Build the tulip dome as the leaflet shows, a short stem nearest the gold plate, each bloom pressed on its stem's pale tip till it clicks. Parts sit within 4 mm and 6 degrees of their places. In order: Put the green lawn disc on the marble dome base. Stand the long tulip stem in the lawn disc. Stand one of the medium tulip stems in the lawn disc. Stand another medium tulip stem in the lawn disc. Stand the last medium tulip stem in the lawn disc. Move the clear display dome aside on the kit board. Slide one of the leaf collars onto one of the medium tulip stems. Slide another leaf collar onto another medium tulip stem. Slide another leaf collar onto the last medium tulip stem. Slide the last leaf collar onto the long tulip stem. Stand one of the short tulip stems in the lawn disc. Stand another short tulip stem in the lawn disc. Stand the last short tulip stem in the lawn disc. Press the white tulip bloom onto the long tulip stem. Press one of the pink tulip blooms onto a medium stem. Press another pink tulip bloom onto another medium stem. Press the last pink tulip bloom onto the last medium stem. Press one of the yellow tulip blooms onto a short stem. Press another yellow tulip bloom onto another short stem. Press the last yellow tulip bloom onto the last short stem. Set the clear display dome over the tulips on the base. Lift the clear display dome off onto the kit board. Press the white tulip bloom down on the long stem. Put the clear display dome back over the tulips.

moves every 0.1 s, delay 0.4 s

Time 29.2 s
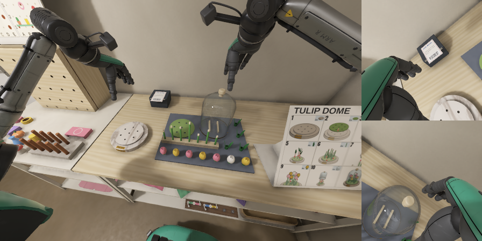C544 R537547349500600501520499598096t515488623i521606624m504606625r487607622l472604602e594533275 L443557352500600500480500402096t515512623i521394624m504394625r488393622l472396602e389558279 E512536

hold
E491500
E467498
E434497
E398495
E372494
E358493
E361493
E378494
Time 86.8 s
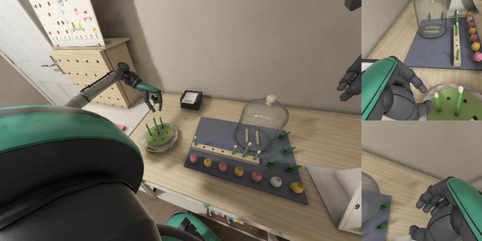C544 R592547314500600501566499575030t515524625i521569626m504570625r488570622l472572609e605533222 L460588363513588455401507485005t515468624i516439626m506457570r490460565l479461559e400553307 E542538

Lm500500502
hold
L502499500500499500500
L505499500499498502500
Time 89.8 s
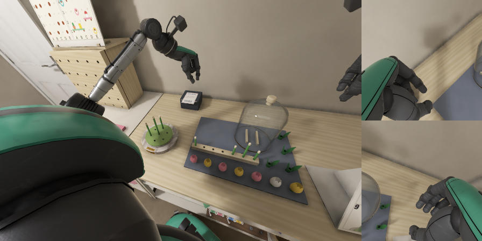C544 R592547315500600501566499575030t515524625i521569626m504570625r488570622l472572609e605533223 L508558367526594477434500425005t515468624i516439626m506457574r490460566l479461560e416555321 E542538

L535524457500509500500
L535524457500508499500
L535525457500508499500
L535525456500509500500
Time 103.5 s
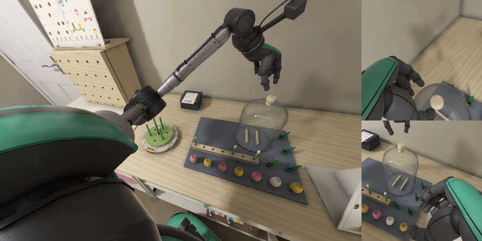C544 R589555270459591512528500596030t515524625i521569626m504570625r488570622l472572609e606542161 L568556343526591467422500438025t515481624i516425626m506457574r490460566l478461560e465559332 E542538

L503515495
L504522493
L505522492
L505521492499500500500
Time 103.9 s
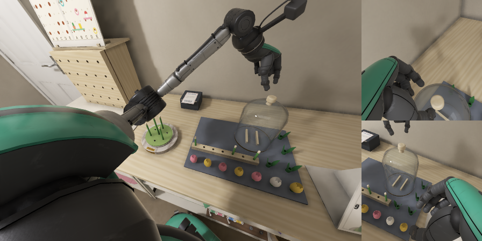C544 R589555270459591512528500596030t515524625i521569626m504570625r488570622l472572609e606542161 L568557342527591467422501438025t515481624i516425626m506457574r490460566l478461560e465559332 E542538

L505516494
L503509497
hold
hold
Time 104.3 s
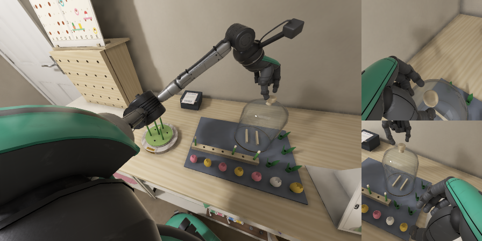C544 R589555270459591512528500596030t515524625i521569626m504570625r488570622l472572609e606542161 L570565339527591467422500438025t515481624i516425626m506457574r490460566l478461560e464564331 E542538

Lt500498501i500503500
Lt500495501i500505500
Lt500495500i500505500
Lt499494500i499506500
Lt499494500i499506500
Li500506500
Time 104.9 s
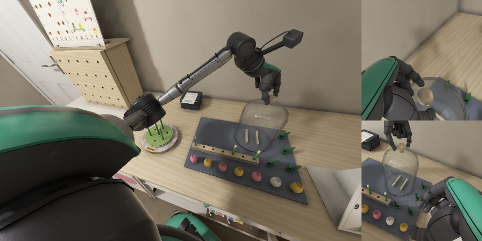C544 R589555270459591512528500596030t515524625i521569626m504570625r488570622l472572609e606542161 L571568339527590467422500438024t515481624i516426626m506457574r490460566l478461560e464565330 E542538

Lt500495500i500506500
Lt501495498i501507498
Lt502483495i503518494m500500497r500500498l501499498
Lt503472490i505528489r500500497
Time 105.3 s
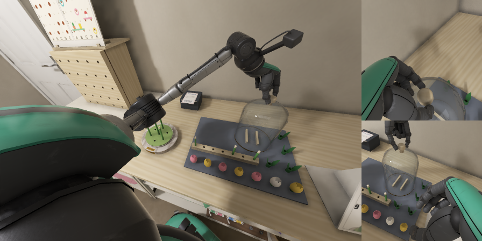C544 R589555270459591512528500596030t515524625i521569626m504570625r488570622l472572609e606542161 L571568339527590467422500438014t515474625i515433626m506457574r490460566l478461560e464565330 E542538

Lt503469488i505530487m500500497l501500497
Lt503469488m500500497r500500497l501500497
Li499530486m500500497r500500497
Lt507471489m500500497r500500497l500500498
Li505530487m500500497r500500497l500500498
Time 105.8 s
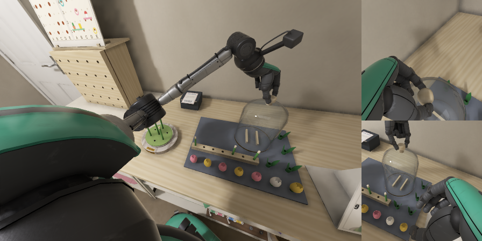C544 R589555270459591512528500596030t515524625i521569626m504570625r488570622l472572609e606542161 L571568339526590467422500438010t516471624i521436626m506457572r490460564l479460558e464565330 E542538

hold
L500495500t509470488m500500497r500499497l500499498
L500486500
L500476500501501499500m500500497l500499498
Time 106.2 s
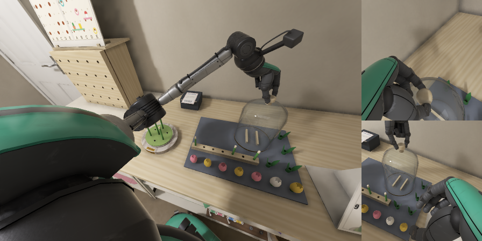C544 R589555270459591512528500596030t515524625i521569626m504570625r488570622l472572609e606542161 L571567339526590466422500438010t512471624i515436625m506457568r490460560l479461555e464565330 E542538

L499471499500503499500
L494473501500505500500t502470487m500499498r499499499l500499499
L485480506500508500500
L473489514500512500500
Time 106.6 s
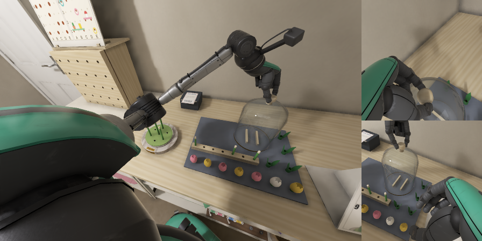C544 R589555270459591512528500596030t515524625i521569626m504570625r488570622l472572609e606542161 L571565339526590467422500438010t517471624i515436625m506457565r491459558l479460553e465563331 E542538

L461495520500515500500t502470488r500498499l500499499
L453498523500517500500
L450500523500518500500
L451504522500518500500
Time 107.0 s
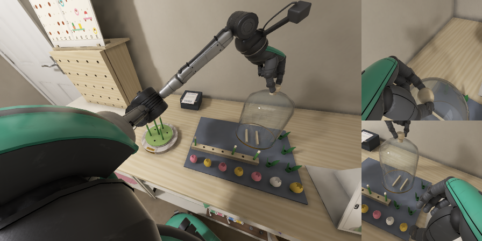C544 R589555270459591512528500596030t515524625i521569626m504570625r488570622l472572609e606542161 L567556340524590465417500445010t517471624i515436625m506456563r490459557l478459552e464560332 E542538

L453508521500517500500
L460511518500515500500
L471510514500512501500
L483506508500507501500e492497501
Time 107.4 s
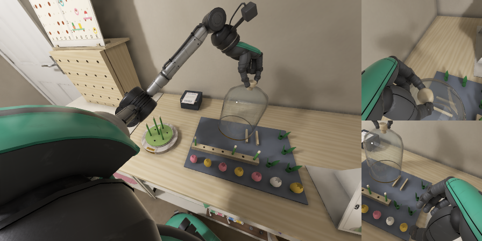C544 R589555270459591512528500596030t515524625i521569626m504570625r488570622l472572609e606542161 L549556349515591460406501465010t516471624i515436625m506456563r490457556l478458551e453560332 E542538

L493502503500503500500
L498500500
L500498499500500500500
hold
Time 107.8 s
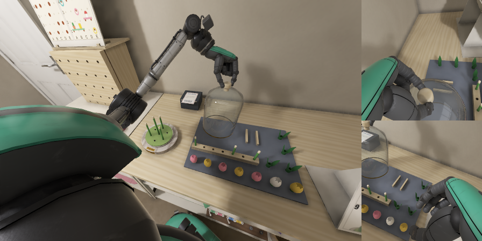C544 R589555270459591512528500596030t515524625i521569626m504570625r488570622l472572609e606542161 L534560355507590458401501484010t516471624i515436625m506456563r490457556l478458551e448560332 E542538

Lt502470488m500499500
hold
L500500500
L500502500
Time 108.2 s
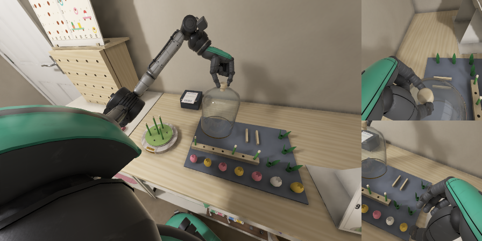C545 R588555270459591512528500596030t515524625i521569626m504570625r488570622l472572609e606542161 L533560355507590458401501485010t516471624i515436625m506456563r490457556l478458551e447559332 E542538

L500504500
L500505500
L500505500
L499505499
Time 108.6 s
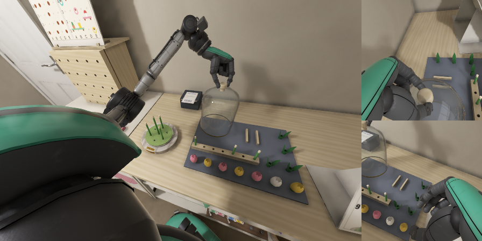C545 R588555270459591512528500596030t515524625i521569626m504570625r488570622l472572609e606542161 L533560355507590458401500485011t515471624i515435625m506455563r490457556l478458551e447559332 E542538

L499504499
L499504499
L500504500
L500505500
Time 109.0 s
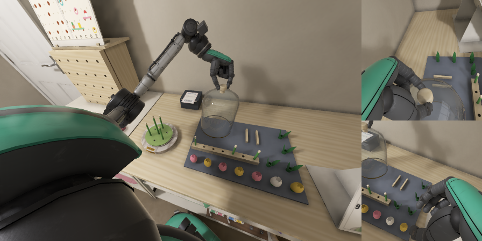C545 R588555270459591512528500596030t515524625i521569626m504570625r488570622l472572609e606542161 L533563356507590458401500485011t514471624i515435625m506455563r490457556l478458551e446560331 E542538

L500505500
L500504500
L500504500
L500505499
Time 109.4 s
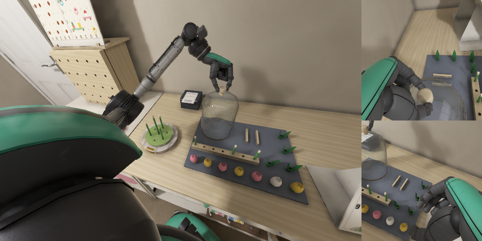C545 R588555270459591512528500596030t515524625i521569626m504570625r488570622l472572609e606542161 L533565355507590458401500485011t514471624i515435625m506455563r490457556l478458551e445561331 E542538

L500498500
L500498499
hold
hold
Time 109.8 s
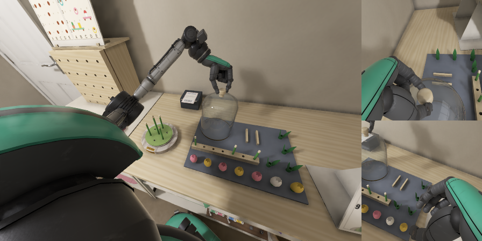C544 R588555270459591512528500596030t515524625i521569626m504570625r488570622l472572609e606542161 L533567356507590458401501485011t514471624i515436625m506455563r490457556l478458551e445562331 E542538

hold
hold
L500498500t503474491i505526490
Lt501489497i502511497
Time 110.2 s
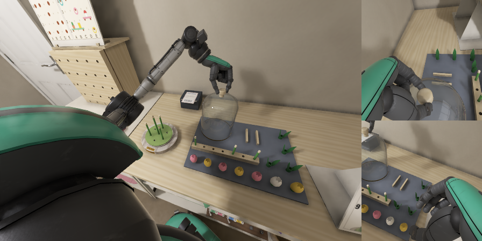C545 R588555270459591512528500596030t515524625i521569626m504570625r488570622l472572609e606542161 L533567355507590458401501485011t514471624i515435625m506455563r490457556l478458551e445562331 E542538

Lt500501500i499500500
Lt501502500i495499499
Lt503502500i498499499
Lt501502500i500499500
Lt501504500i500496500
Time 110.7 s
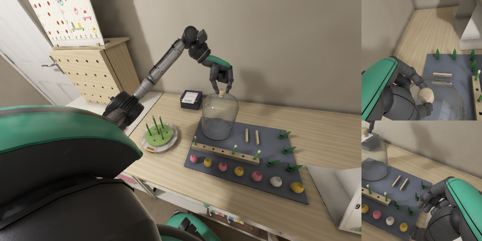C545 R588555270459591512528500596030t515524625i521569626m504570625r488570622l472572609e606542161 L533567355507590458401500485011t512471624i519435626m506455563r490457556l478458551e445562331 E542538

Lt501509500i500492500m500499503r500501502l500501501
Lt501507500m500502507r500502506l500502503
Lt500504500i500496500m500502507r500502504l501502506
Lm500500506r500502507l501501504
